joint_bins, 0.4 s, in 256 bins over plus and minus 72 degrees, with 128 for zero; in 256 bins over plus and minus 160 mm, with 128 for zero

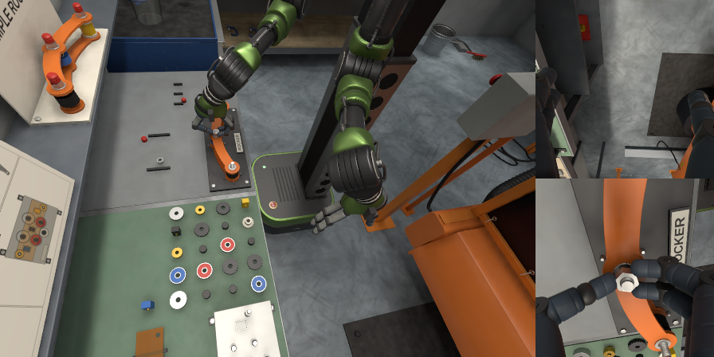R joints -51 18 68 -32 -66 -117, 446 160 68, -7 1 -100, -100 7 7, 11, tips 0 -15 128, 12 14 130, -12 13 129. L joints 64 -8 109 -40 -108 -77, 162 541 130, 3 8 -100, -100 7 -2, 126, tips 0 75 145, 12 -74 147, -12 -74 147. Torso joints 825. Base. Camera 466 720 702, -21 -50 -84, -97 20 12

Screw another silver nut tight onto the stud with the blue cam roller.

128 145 101 131 86 203 0 128 129 128 128 127 128 128 128 128 128 128 128 128 128 128 255 128 128 128 128 128 128 128 128 128 128 128 128 128
